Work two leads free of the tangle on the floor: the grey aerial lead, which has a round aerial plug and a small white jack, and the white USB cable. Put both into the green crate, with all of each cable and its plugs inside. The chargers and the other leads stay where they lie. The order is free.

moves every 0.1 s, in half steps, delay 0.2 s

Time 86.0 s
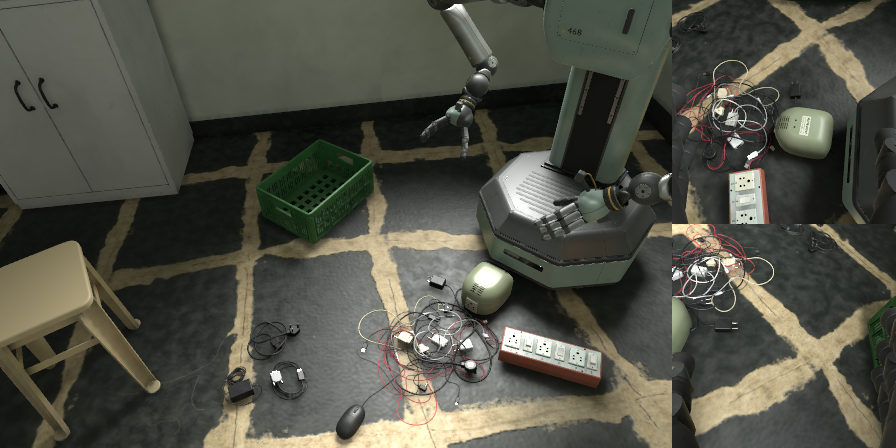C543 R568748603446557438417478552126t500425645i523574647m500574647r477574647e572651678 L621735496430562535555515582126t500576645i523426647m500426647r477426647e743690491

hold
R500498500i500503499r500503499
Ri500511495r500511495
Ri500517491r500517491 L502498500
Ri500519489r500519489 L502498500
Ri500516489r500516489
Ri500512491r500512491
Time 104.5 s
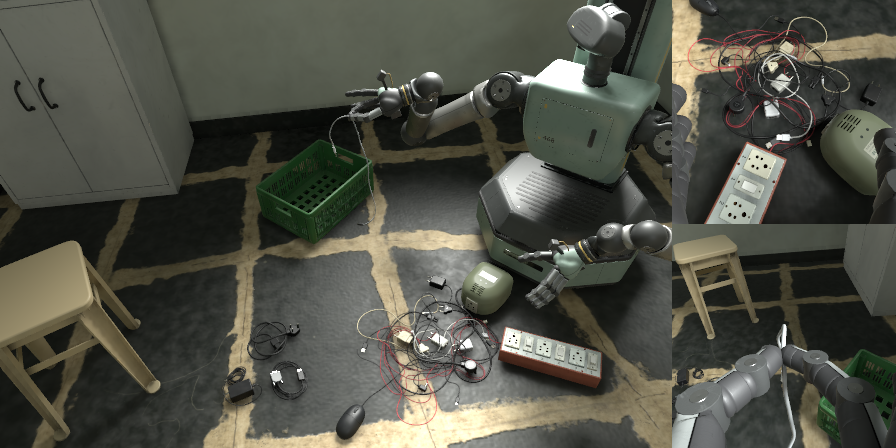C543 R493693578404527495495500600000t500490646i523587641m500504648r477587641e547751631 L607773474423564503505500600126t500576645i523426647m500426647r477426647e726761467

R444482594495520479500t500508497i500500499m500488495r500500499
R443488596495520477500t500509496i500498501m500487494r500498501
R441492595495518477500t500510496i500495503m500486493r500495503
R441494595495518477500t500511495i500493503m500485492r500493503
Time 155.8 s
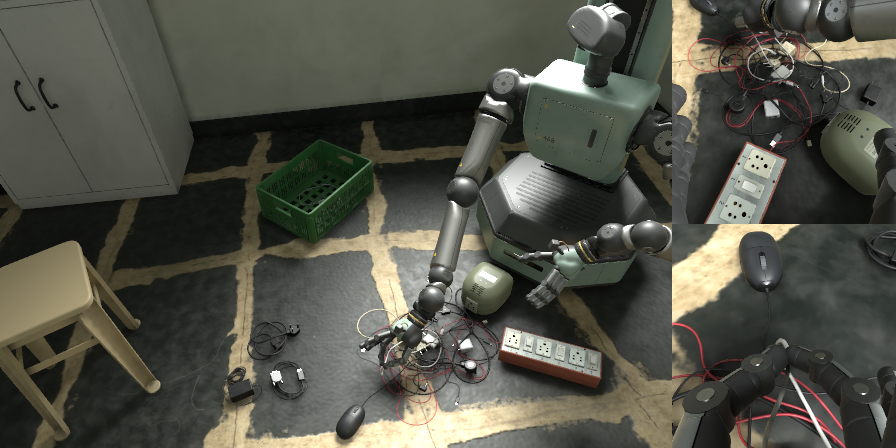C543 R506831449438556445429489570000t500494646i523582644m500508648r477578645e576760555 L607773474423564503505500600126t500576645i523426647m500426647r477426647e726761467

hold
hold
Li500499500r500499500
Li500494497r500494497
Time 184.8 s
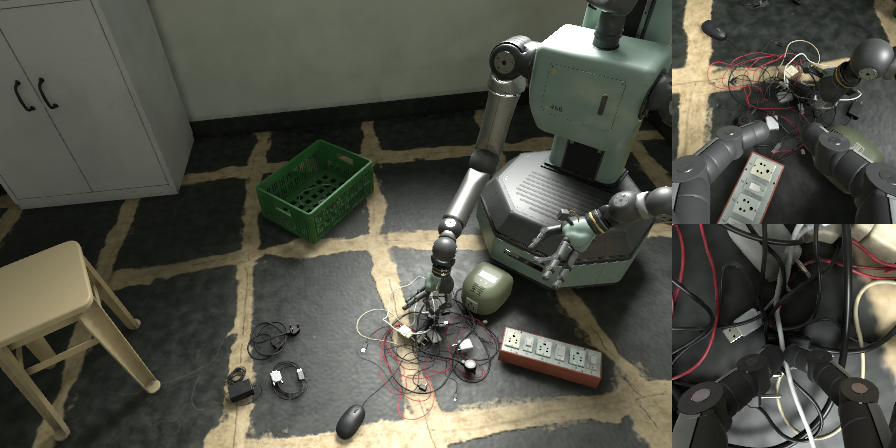C543 R549840501487594470404495526000t500491646i523597634m500507648r477593637e601761593 L607746474423564503505500600022t500521645i523397629m500482646r477397629e726734467

hold
Rr500497502
Ri500496503
Ri500495503
R499496504i500497502
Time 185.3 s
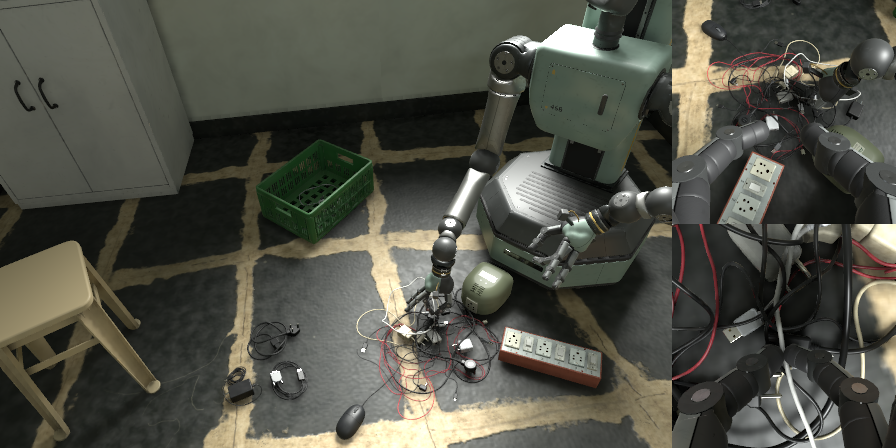C543 R549840501487594470404495526000t500491646i523589639m500507648r477589640e601761593 L607746474423564503505500600022t500521645i523397629m500482646r477397629e726734467

R500490512i500499500
R499486520i500499500r500499500
R499488524500504500500
R498492528500508500500i500497502r500498501
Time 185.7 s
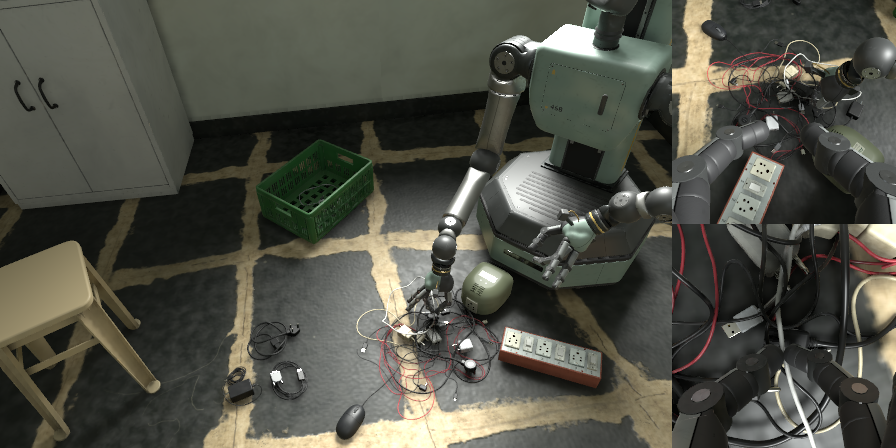C543 R549839502487594470403495526000t500491646i523586642m500507648r477587641e602762594 L607746474423564503505500600022t500521645i523397629m500482646r477397629e726734467

R498496528500508500500i500496502r500496502
R498498528500510500500r500495502
R499498526500510500500i500499500
R499498522500508500500i500498501r500496502
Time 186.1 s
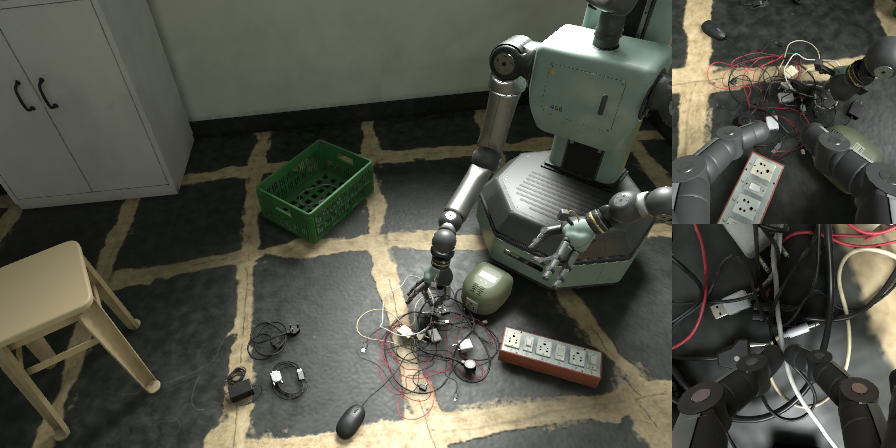C543 R549837508485594471405495531000t500491646i523582644m500507648r477584642e604763599 L607746474423564503505500600022t500521645i523397629m500482646r477397629e726734467

R498498512i500498501r500496502
Ri500497501
hold
hold
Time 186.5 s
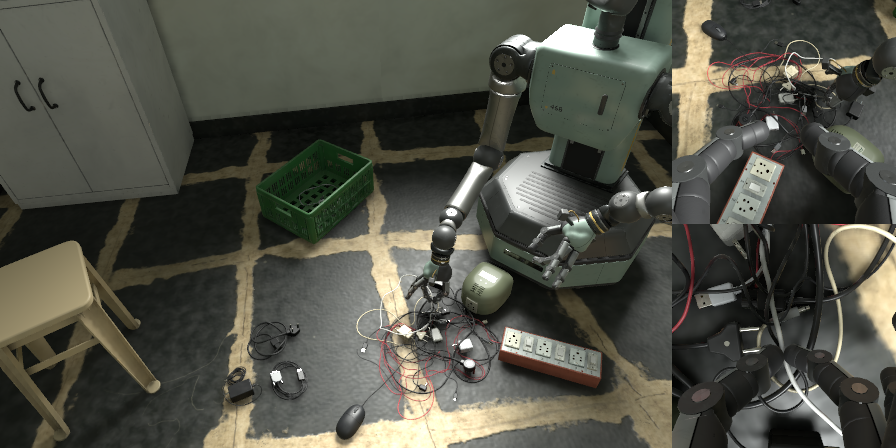C543 R549837512484594471407495535000t500491646i523580645m500507648r477579645e606763602 L607746474423564503505500600022t500521645i523397629m500482646r477397629e726734467

hold
hold
R499498504
R496498512500502500500
R493498521500504500500
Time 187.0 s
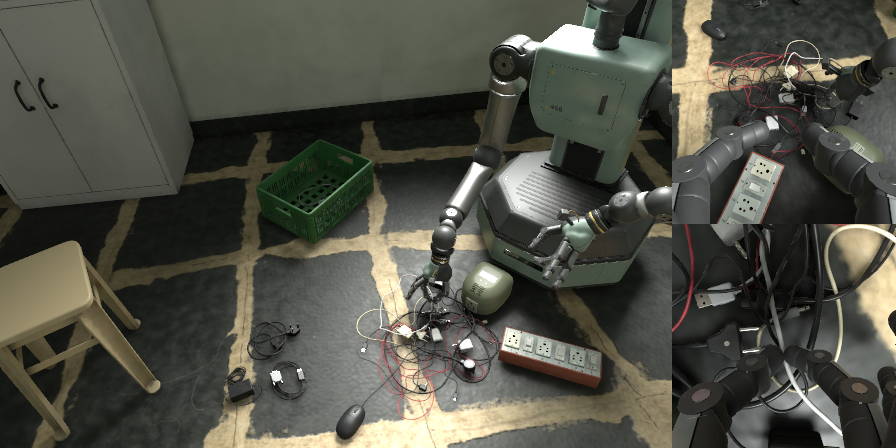C543 R549837512484594471406495535000t500491646i523578645m500507648r477578645e606763602 L607746474423564503505500600022t500521645i523397629m500482646r477397629e726734467

R491498525
R490498527500502500500e500500518
R490498527500504500500
R493498525
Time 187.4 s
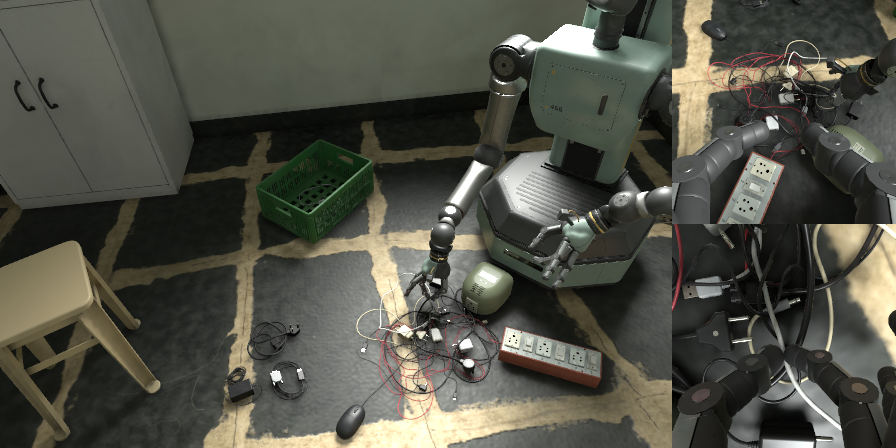C543 R547837515483594472407495537000t500491647i523578645m500507648r477578645e607763604 L607746474423564503505500600022t500521645i523397629m500482646r477397629e726734467

R496498516500502500500
hold
hold
hold
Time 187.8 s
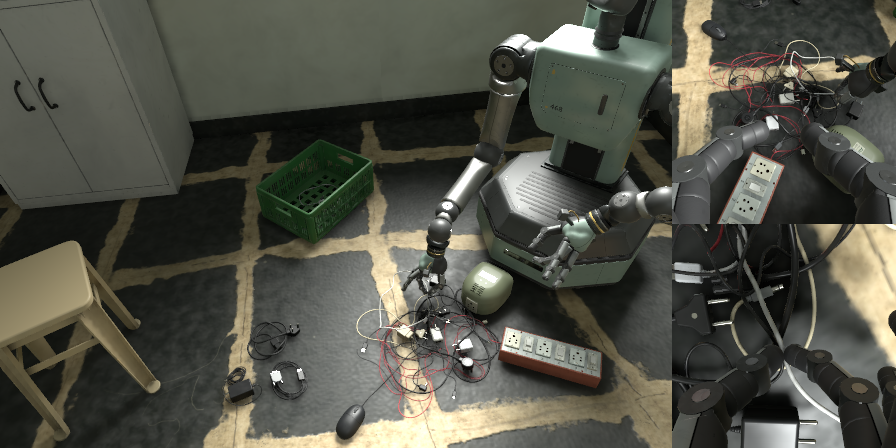C543 R546837520483594472408495538000t500491647i523578645m500507648r477578645e608764607 L607746474423564503505500600022t500521645i523397629m500482646r477397629e727734467

hold
hold
hold
hold
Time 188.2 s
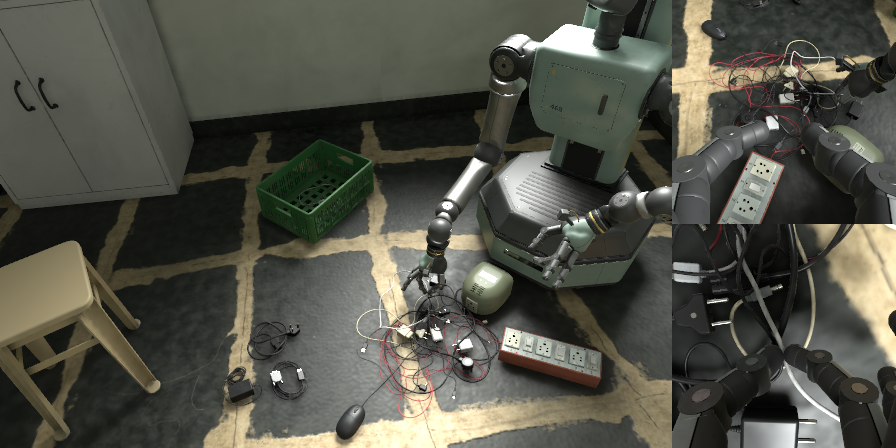C543 R546837520483594472408495539000t500491647i523578645m500507648r477578645e608764607 L607746474423564503505500600022t500521645i523397629m500482646r477397629e727734467

hold
hold
hold
hold
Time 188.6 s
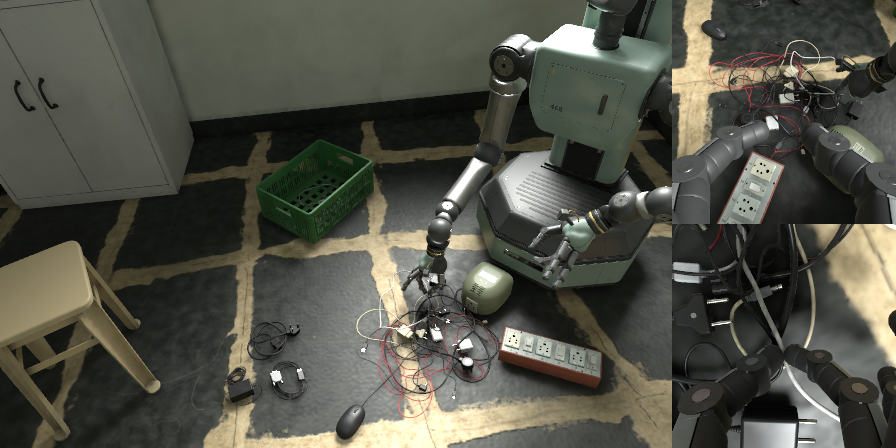C543 R546837520483594472408495539000t500491647i523578645m500507648r477578645e608764607 L607746474423564503505500600022t500521645i523397629m500482646r477397629e727734467

R502486486500502500500
R503474474498504500500
R506468469498506502500
R508468469498506502500
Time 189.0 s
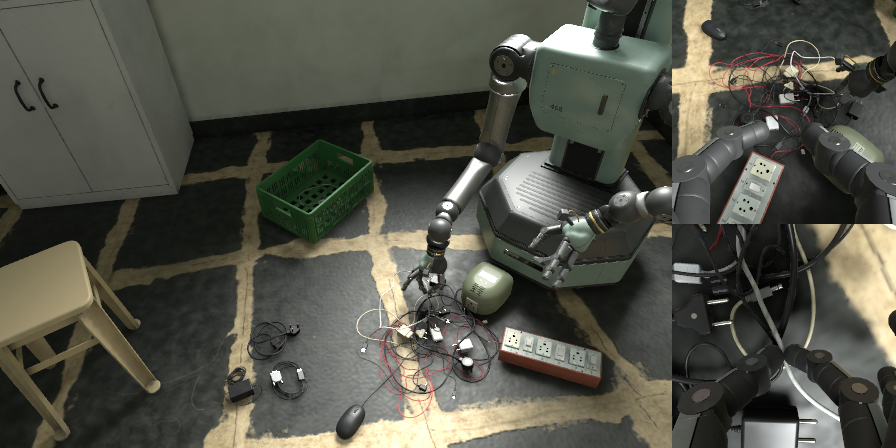C543 R546836519483594472408495539000t500491646i523578645m500507648r477578645e608764607 L607746474423564503505500600022t500521645i523397629m500482646r477397629e726734467

R512470469498506502500
R516470468498508502500
R520474470498508502500
R524474471496508501500
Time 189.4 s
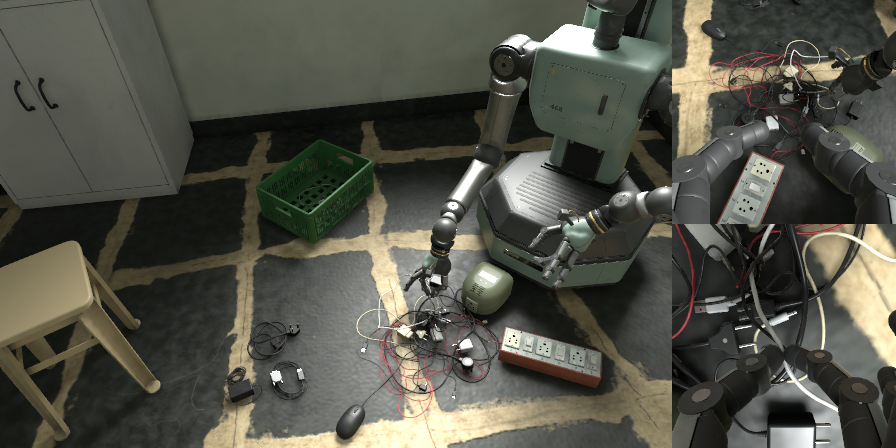C543 R547829512480594471410494543000t500491646i523578645m500507648r477578645e607763604 L607746474423564503505500600022t500521645i523397629m500482646r477397629e727734467

R527474477496508501500
R528474484498508502500
R527476491
R525478497498502500500
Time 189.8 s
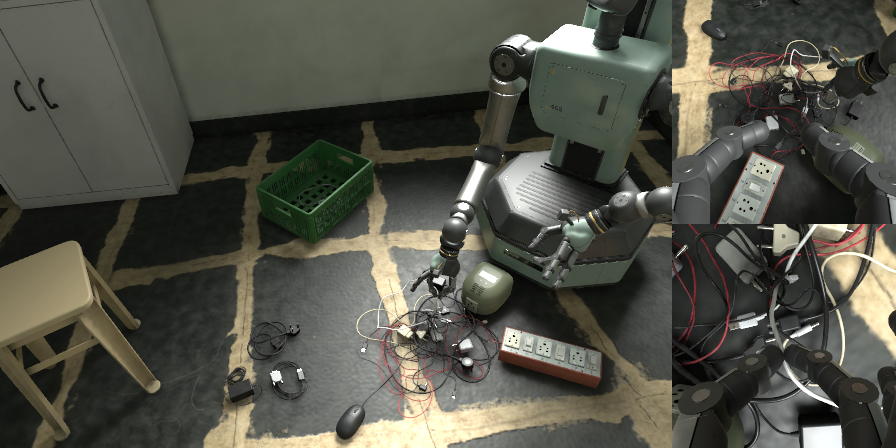C543 R553824506478593471413494549000t500491646i523578645m500507648r477578645e607763603 L607746474423564503505500600022t500521645i523397629m500482646r477397629e727734467

R524478505
R523478509
R523480509
R521482509
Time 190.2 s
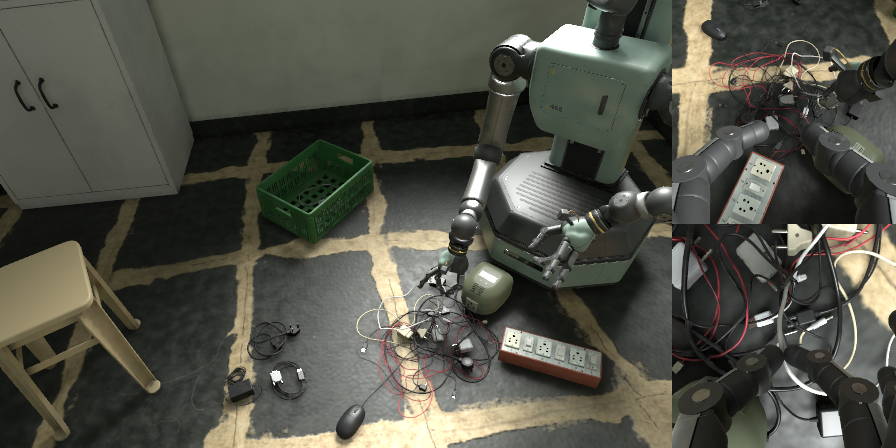C543 R558819505477593470414495551000t500491647i523578645m500507648r477578645e607763606 L607746474423564503505500600022t500521645i523397629m500482646r477397629e727734467

R513486506
hold
hold
hold
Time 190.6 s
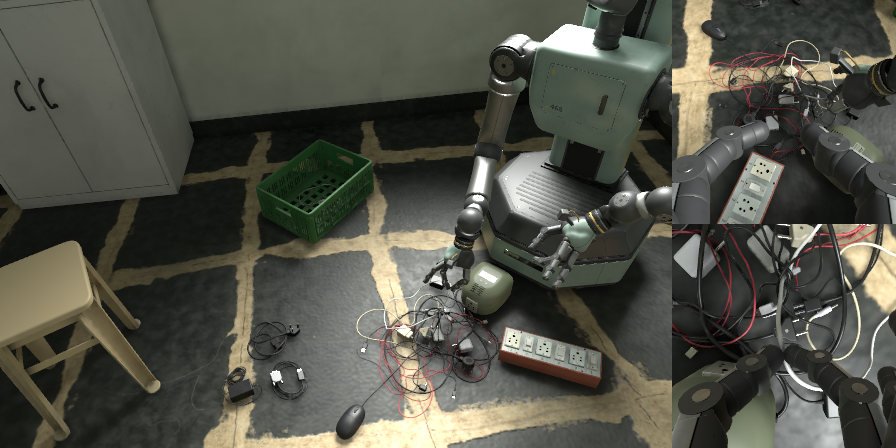C543 R562816507477593470414495551000t500491647i523578645m500507648r477578645e607763609 L607746474423564503505500600022t500521645i523397629m500482646r477397629e727734467

hold
hold
hold
R496496498502492502500
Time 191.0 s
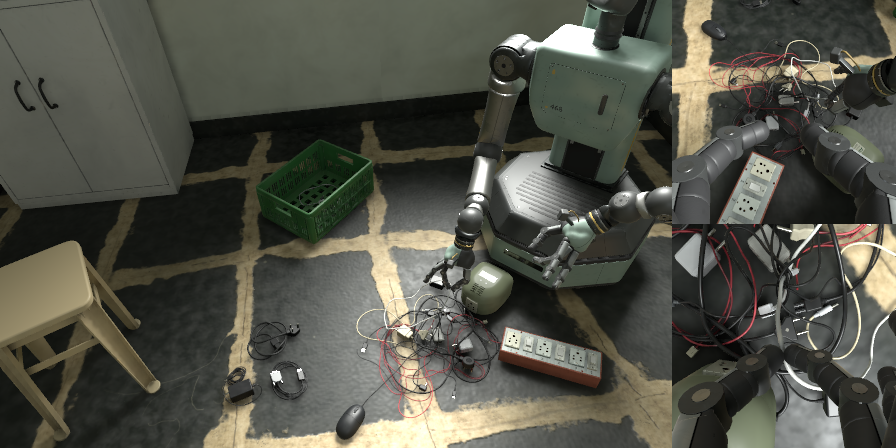C543 R562816507477593470414495551000t500491647i523578645m500507648r477578645e607763609 L607746474423564503505500600022t500521645i523397629m500482646r477397629e727734467

R493496493503482504500
R487494490505472507500
R483492488505466507500
R483490488505464507500
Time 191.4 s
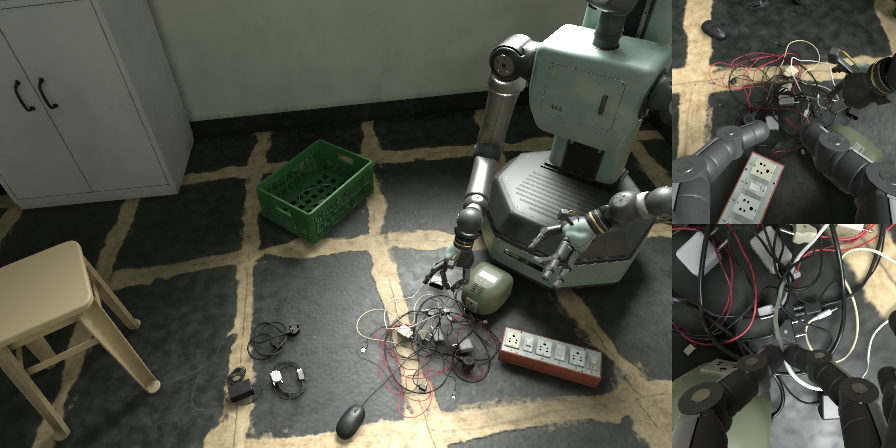C543 R562815507477593470411493545000t500491646i523578645m500507648r477578645e607763608 L607746474423564503505500600022t500521645i523397629m500482646r477397629e727734467

R483492488507464509500
R481492488507464509500
R481490488507464509500
R481492488507464509500
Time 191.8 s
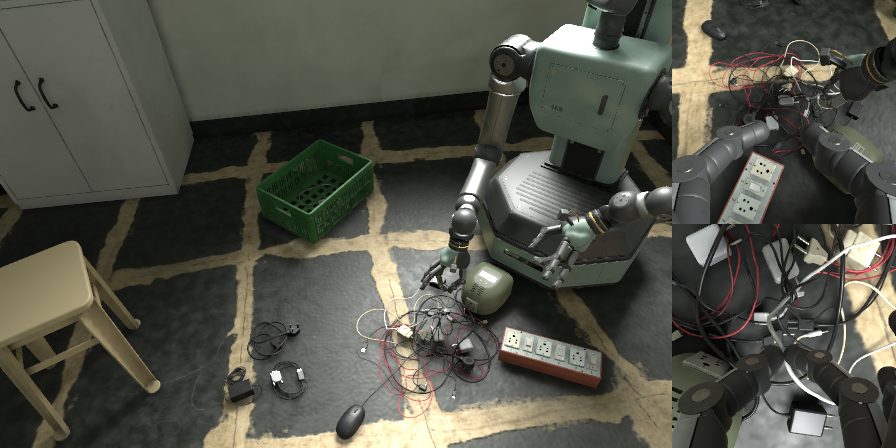C543 R558814504480593469403486520000t500491646i523578645m500507648r477578645e606763604 L607746474423564503505500600022t500521645i523397629m500482646r477397629e727734467

R479492487507464511500e472496482
R480492485507464511500
R477492487509464511500
R479490487509464511500
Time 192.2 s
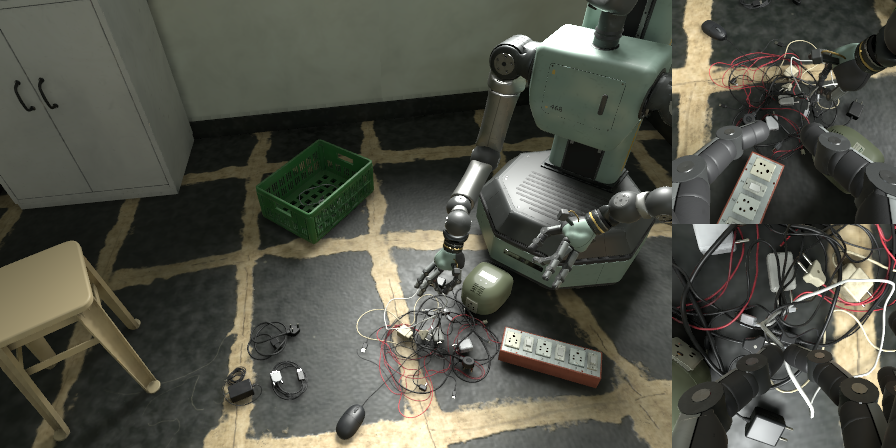C543 R554813501481593469403478493000t500491646i523578645m500507648r477578645e602763600 L607746474423564503505500600022t500521645i523397629m500482646r477397629e726734467

R479492487507464511500
R483494488507464511500
R485494490507466511500
R485492490507464511500
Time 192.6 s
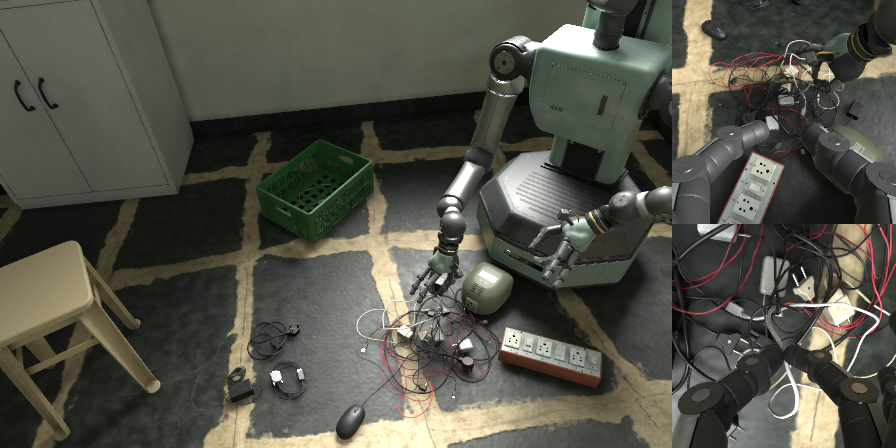C543 R549811498481593470411471466000t500491646i523578645m500507648r477578645e596761596 L607746474423564503505500600022t500521645i523397629m500482646r477397629e726734467

R487494490507464511500
R487494490507464511500
R489496493509464511500
R489496493507464511500
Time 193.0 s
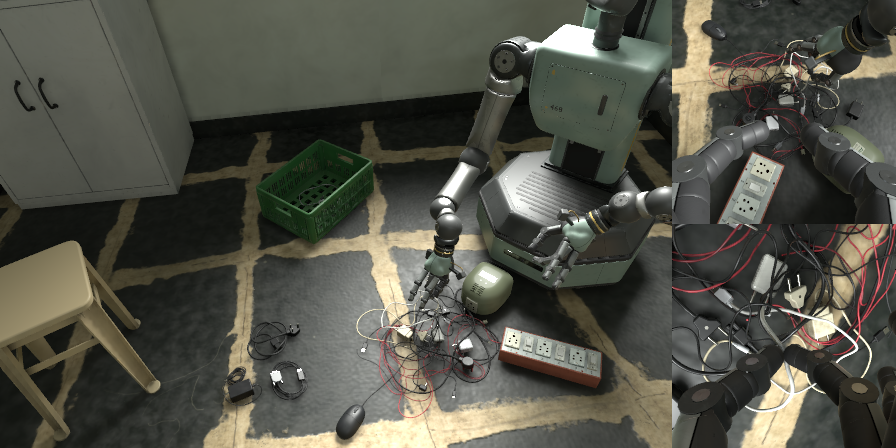C543 R546810496481593470426466442000t500491646i523578645m500507648r477578645e591759593 L607746474423564503505500600022t500521645i523397629m500482646r477397629e726734467

R493498493507466511500
R495498493507466511500
R495498493507464511500
R497496496507464509500
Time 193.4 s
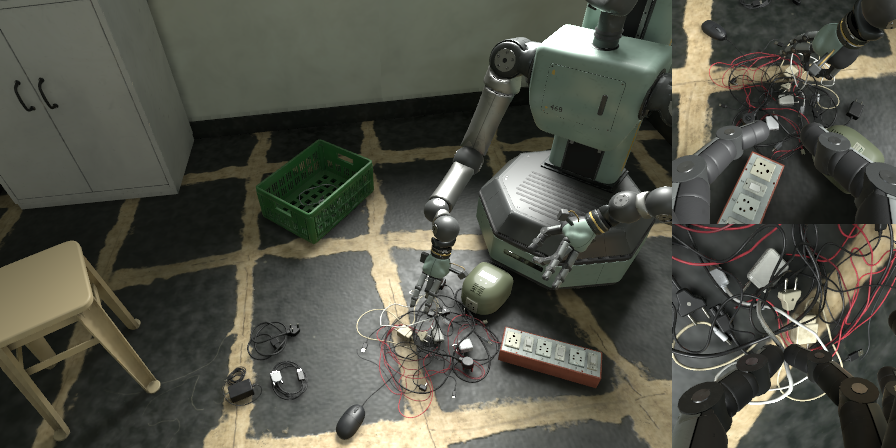C543 R544810494481594470447465423000t500491646i523578645m500507648r477578645e586757592 L607746474423564503505500600022t500521645i523397629m500482646r477397629e726734467

R497498496507466509500
R497498496507474509500
R498498498505482507500
R500496498502490502500
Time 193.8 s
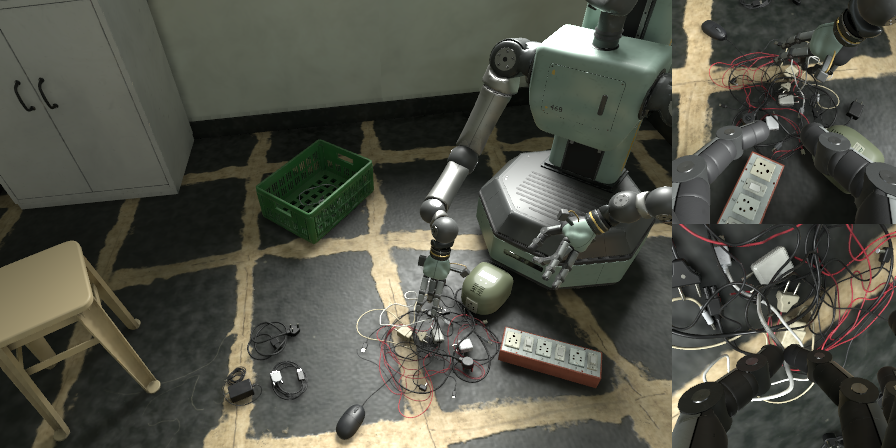C543 R543810493482594471472466410000t500491646i523578645m500507648r477578645e581755590 L607746474423564503505500600022t500521645i523397629m500482646r477397629e726734467

R500498500
hold
hold
hold
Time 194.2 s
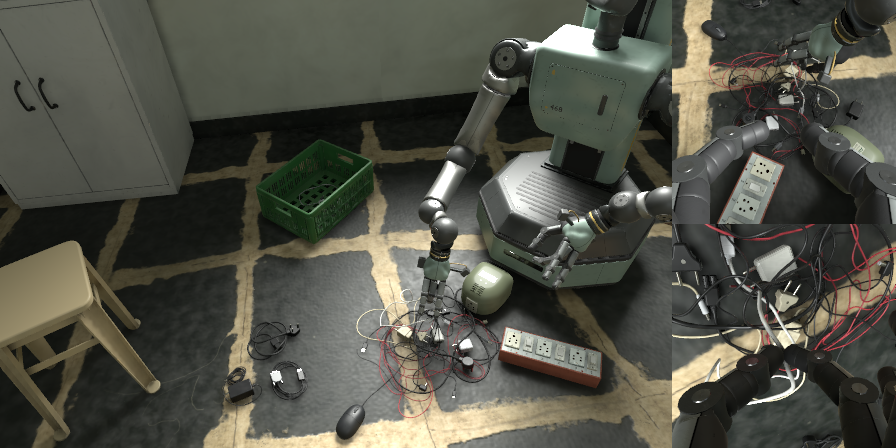C543 R543810492482594471481468407000t500491646i523578645m500507648r477578645e579754589 L607746474423564503505500600022t500521645i523397629m500482646r477397629e726734467

hold
R519506492
R537516483
R545522478
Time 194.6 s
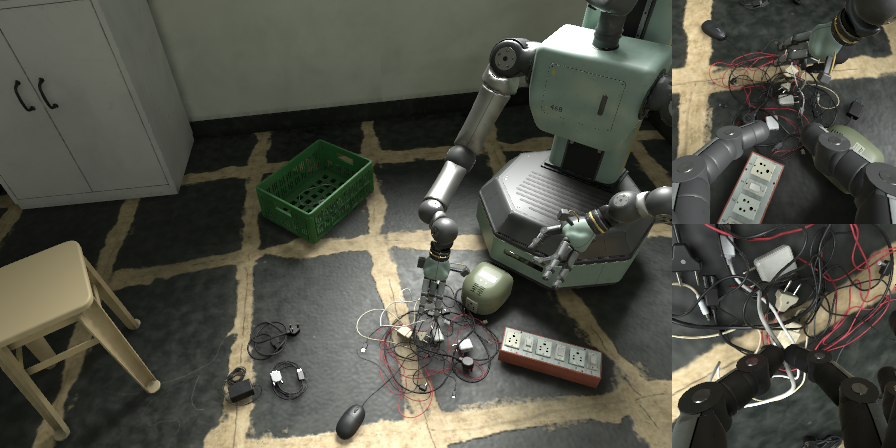C543 R543810492482594471481468407000t500491646i523578645m500507648r477578645e579754589 L607746474423564503505500600022t500521645i523397629m500482646r477397629e726734467

R544522475
R541524479
R538526485498502500500
R538530491498504500500
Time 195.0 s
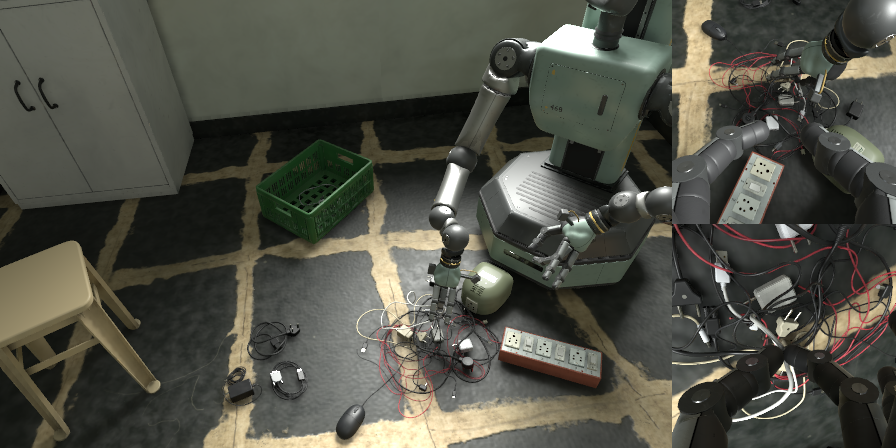C543 R552814488482594471481468407000t500491646i523578645m500507648r477578645e580754588 L607746474423564503505500600022t500521645i523397629m500482646r477397629e726734467

R535532492
R536530490500502500500
R534524490498502500500
R534514490498502500500
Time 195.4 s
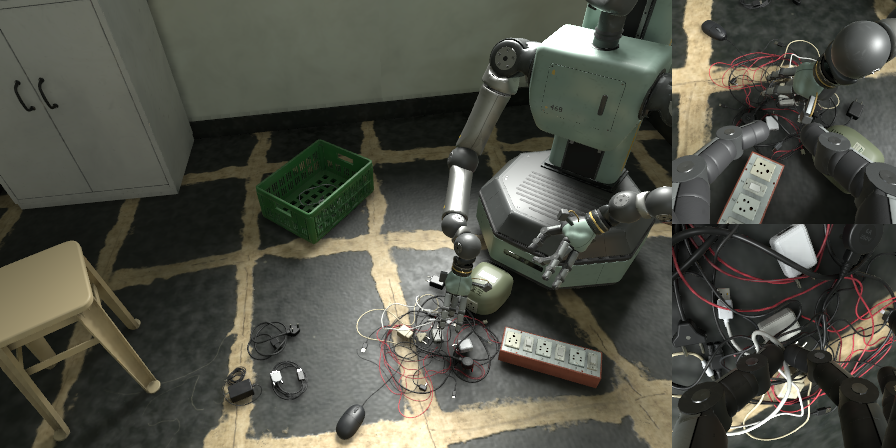C543 R560821485481594471479468408000t500491646i523578645m500507648r477578645e581754588 L607746474423564503505500600022t500521645i523397629m500482646r477397629e726734467

R531504492
R534498490
R532496490
R532494490
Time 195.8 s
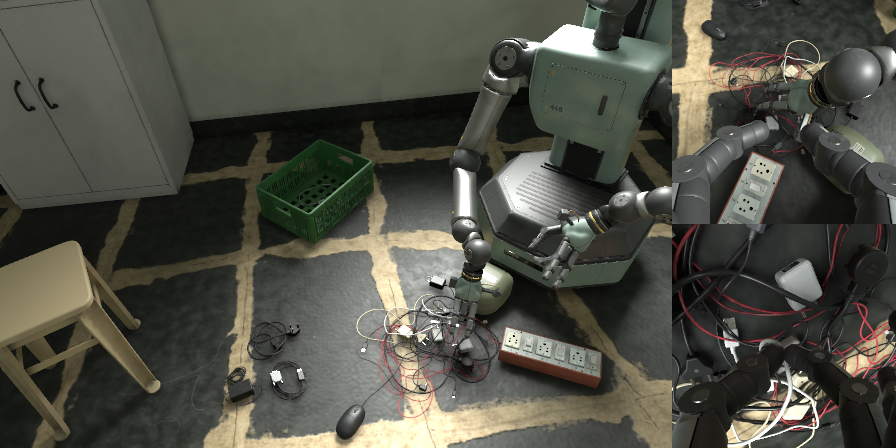C543 R567825483481594471478467408000t500491646i523578645m500507648r477578645e583755586 L607746474423564503505500600022t500521645i523397629m500482646r477397629e726734467

R529492492
R517494496
R506498499
hold
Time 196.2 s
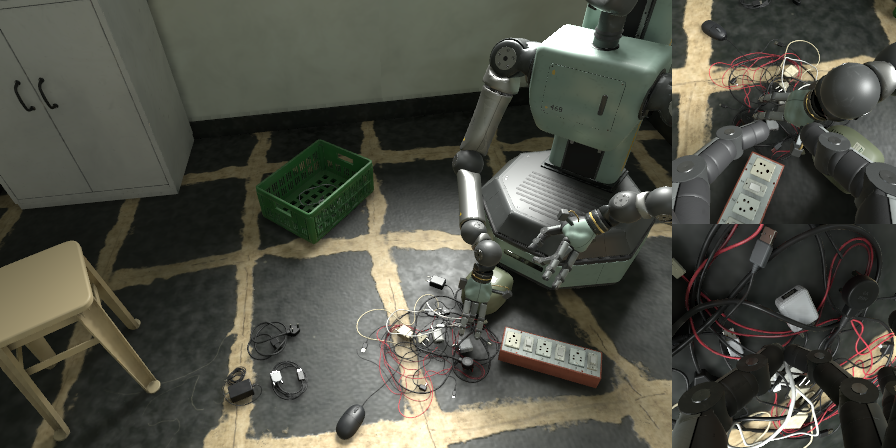C543 R574824481481594471478467408000t500491646i523578645m500507648r477578645e585755585 L607746474423564503505500600022t500521645i523397629m500482646r477397629e726734467

hold
hold
hold
hold
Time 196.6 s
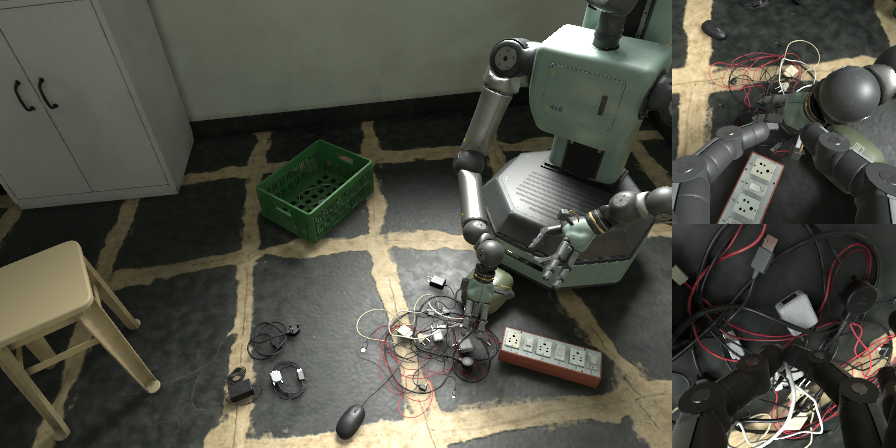C543 R574824480481594471478467408000t500491646i523578645m500507648r477578645e585755585 L607746474423564503505500600022t500521645i523397629m500482646r477397629e726734467

hold
hold
hold
R502498498
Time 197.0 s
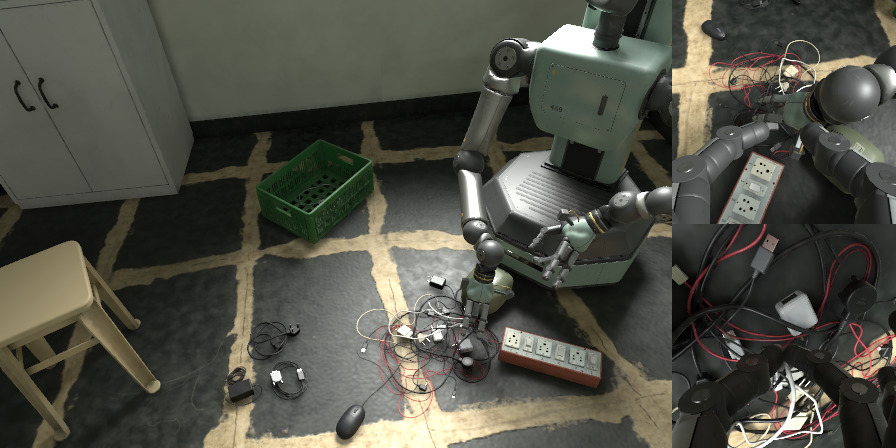C543 R574824480481594471478467408000t500491646i523578645m500507648r477578645e585755585 L607746474423564503505500600022t500521645i523397629m500482646r477397629e726734467

R511496489496502498500
R521492480495502495500
R525492477493502495500
R527492475492504497500e502496486
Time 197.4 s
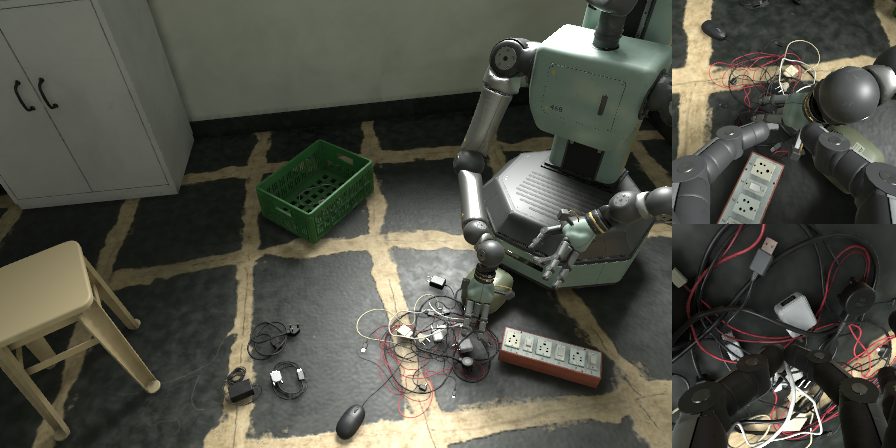C543 R575824479482594470477466409000t500491646i523578645m500507648r477578645e586755584 L607746474423564503505500600022t500521645i523397629m500482646r477397629e726734467

R527492475492504497500
R525492475491504495500
R525492475493504495500
R523492477492502497500
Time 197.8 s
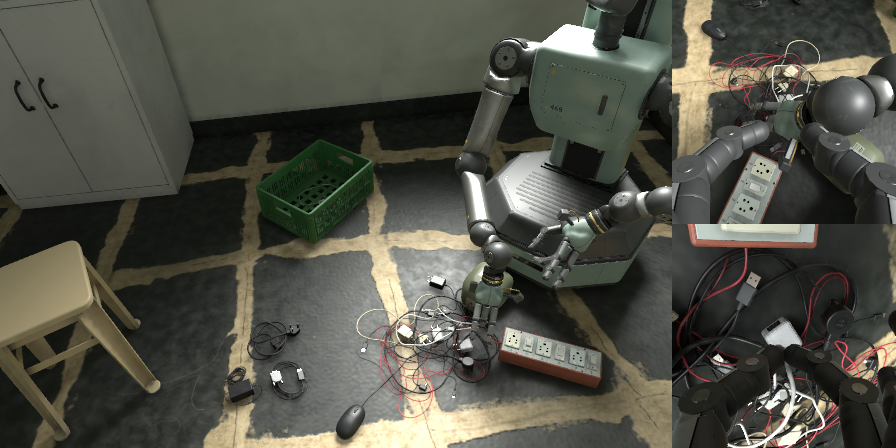C543 R581822474484593466474463411000t500491646i523578645m500507648r477578645e587755582 L607746474423564503505500600022t500521645i523397629m500482646r477397629e726734467

R514494486
hold
hold
hold
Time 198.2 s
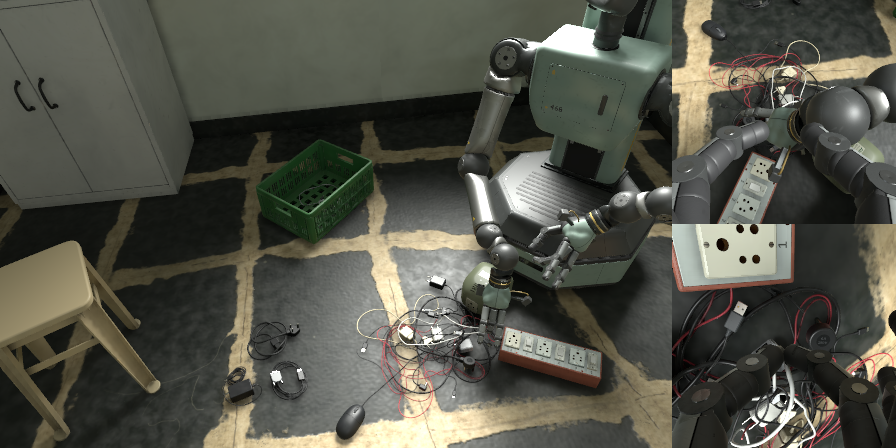C543 R585821470485591462471459413000t500491646i523578645m500507648r477578645e588755580 L607746474423564503505500600022t500521645i523397629m500482646r477397629e726734467

hold
R496512499
R492526499t500509495i500504498m500487493r500504498
R490530497t500499498i500513493m500499497r500514492
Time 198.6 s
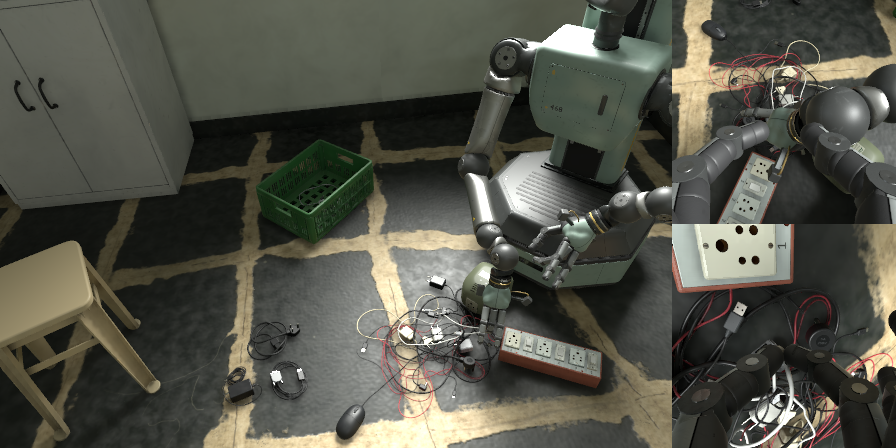C543 R585821470485591462472459413000t500491646i523578645m500507648r477578645e588755580 L607746474423564503505500600022t500521645i523397629m500482646r477397629e726734467

R492526497t500489498i500518489m500511498
R494516499t500487499i500517489m500514499r500517489
Rt500487500i500514490m500513500r500515489
Rt500493500i500508494m500507500r500510493
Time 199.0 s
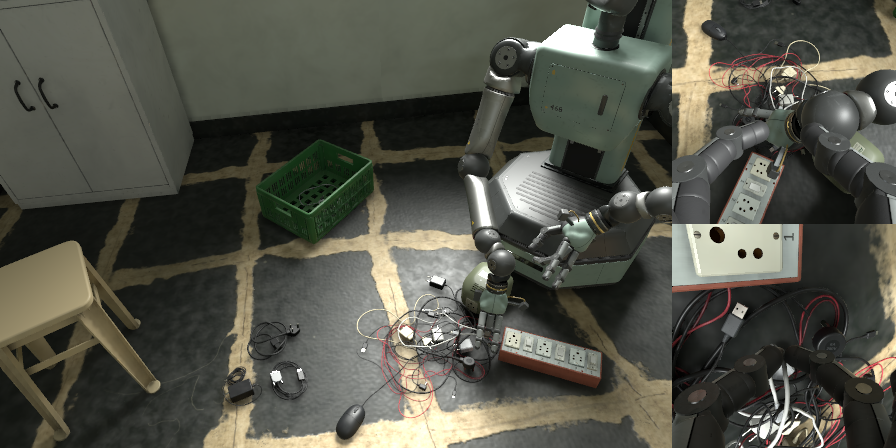C543 R584827469485591462471459413003t500489645i523589639m500509646r477588640e588754578 L607746474423564503505500600022t500521645i523397629m500482646r477397629e726734467

R500498500m500502500r500505496
Ri500501499
hold
hold
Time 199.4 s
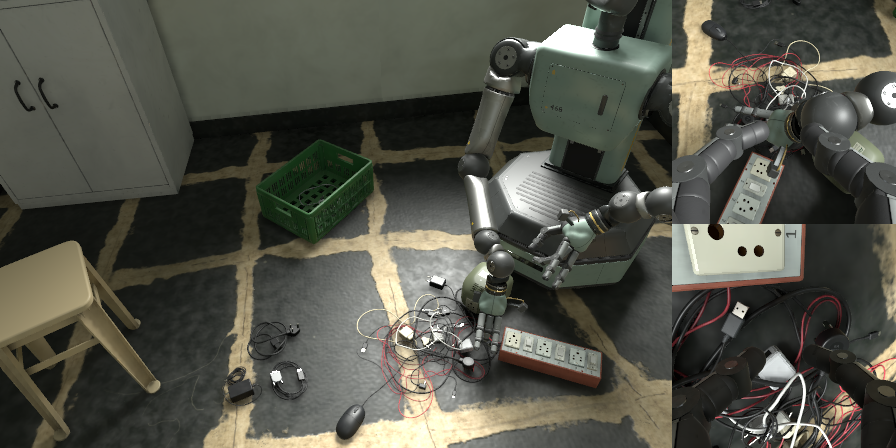C543 R583828469485591462472459413026t500477645i523602629m500521646r477602629e588754578 L607746474423564503505500600022t500521645i523397629m500482646r477397629e726734467

Rt500501500
Rt500504500m500496500
Rt500505500
Rm500496500
